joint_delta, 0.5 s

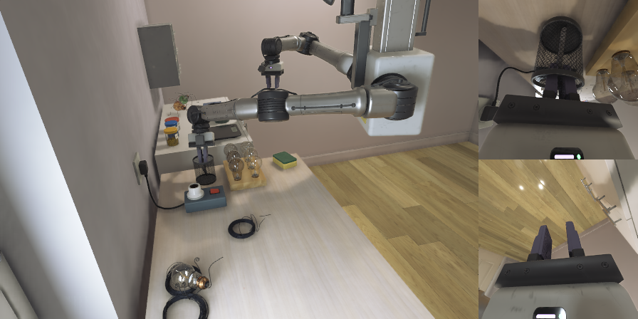R joints 115 56 -99 119 108 -94 -12, 431 -250 265, 0 0 -100, 96 -27 0, 28. L joints 92 5 -113 39 91 -92 -50, 696 168 90, -5 39 -92, -99 -12 0, 8. Torso joints 272. Base. Camera 383 1214 605, 15 -89 -44, -99 -12 -8

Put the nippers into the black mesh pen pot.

L499500500501499501503510
